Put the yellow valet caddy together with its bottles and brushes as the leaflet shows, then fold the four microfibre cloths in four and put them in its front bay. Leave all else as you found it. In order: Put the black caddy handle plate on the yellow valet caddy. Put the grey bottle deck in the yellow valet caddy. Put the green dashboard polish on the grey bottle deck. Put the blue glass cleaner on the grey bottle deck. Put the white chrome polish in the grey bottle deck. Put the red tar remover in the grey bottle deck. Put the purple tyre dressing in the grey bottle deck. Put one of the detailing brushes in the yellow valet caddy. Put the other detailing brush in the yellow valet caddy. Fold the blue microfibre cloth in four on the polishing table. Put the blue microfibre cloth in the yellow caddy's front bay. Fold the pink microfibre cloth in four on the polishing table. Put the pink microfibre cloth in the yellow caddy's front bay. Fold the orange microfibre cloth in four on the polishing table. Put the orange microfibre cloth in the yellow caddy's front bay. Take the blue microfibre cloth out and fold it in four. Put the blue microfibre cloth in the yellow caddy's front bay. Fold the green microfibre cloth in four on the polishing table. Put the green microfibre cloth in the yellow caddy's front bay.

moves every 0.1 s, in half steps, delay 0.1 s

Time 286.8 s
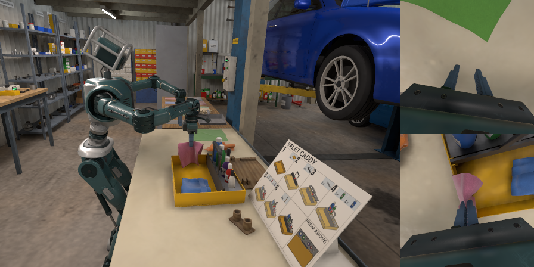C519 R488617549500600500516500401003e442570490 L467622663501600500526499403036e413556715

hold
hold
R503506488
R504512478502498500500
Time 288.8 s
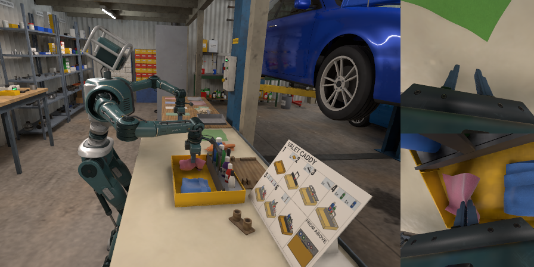C519 R492632529495595531516531406003e428575478 L467622663501600500526499403036e413556715

R504518480518500504500
R504518480520500502500
R504518482520500502500
R502518482520500504500
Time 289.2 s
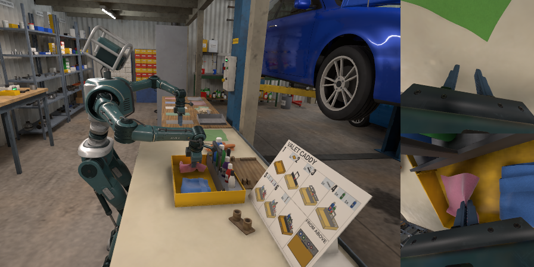C519 R493635525492589544516545412003e426577478 L467622663501600500526499403036e413556715

R504518482520500504500
R504520480520500504500
R504518480520500504500e509510507
R502516480516500502500
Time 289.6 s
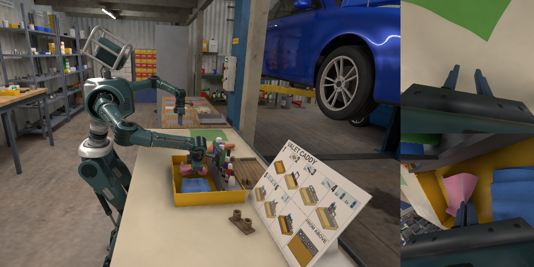C519 R493639521490581557514558420003e426580478 L467622663501600500526499403036e413556715

R501510486510500501500
R500504496
hold
hold
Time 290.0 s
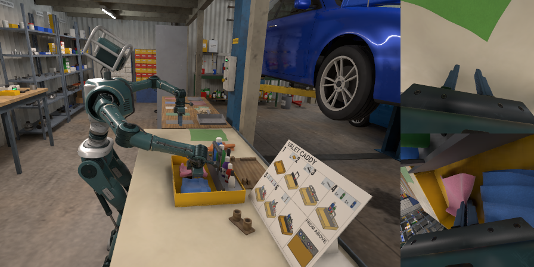C519 R494642518489576564513565425003e427581479 L467622663501600500526499403036e413556715

hold
hold
R500500500500500500521
hold
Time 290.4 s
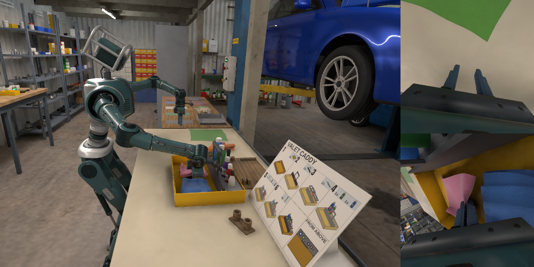C519 R494642518489576564513565425004e427581479 L467622663501600500526499403036e413556715

hold
hold
hold
hold
R502484482
